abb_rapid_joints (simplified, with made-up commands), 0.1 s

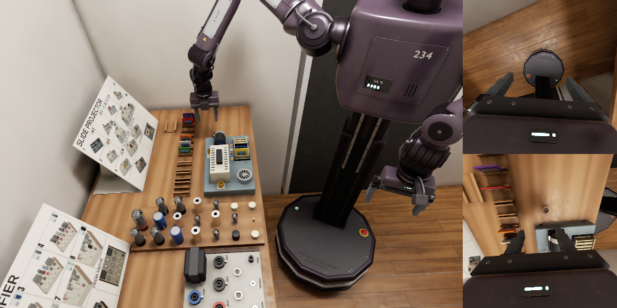R joints 40 124 -98 107 -34 12 48, 108 -604 123, 0 0 -100, -48 88 0, 64. L joints 136 8 -143 136 -30 8 24, 305 97 197, 0 0 -100, 8 -100 0, 110. Torso joints 839. Base. Camera 866 -84 864, -60 -33 -73, -44 90 -4
T_ROB_R: MoveAbsJ [40.1,124.1,-98.0,106.6,-34.3,12.0,47.8], v10, fine, tool0;
T_ROB_R: g_MoveTo 63.7;
T_ROB_L: MoveAbsJ [135.9,7.8,-143.5,135.8,-29.8,8.0,24.0], v10, fine, tool0;
T_ROB_L: g_MoveTo 110.0;
Set_torso [838.6];
Set_base [0.0,0.0,0.0];

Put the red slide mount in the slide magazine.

T_ROB_R: MoveAbsJ [39.2,120.3,-100.1,95.4,-32.3,18.3,44.0], v500, fine, tool0;
Set_base [0.2,0.0,0.0];
